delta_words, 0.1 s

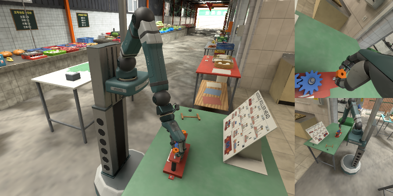R 129 514 537, 0 100 0, 45 0 -89, 23, tips 16 28 124, 24 67 125, 6 66 125. Base. Camera 652, 0 44 90, 100 -1 0

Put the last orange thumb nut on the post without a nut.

R left 1 down 4 tipaway 0 close 15t501518495i499491498m500492497 B500500500
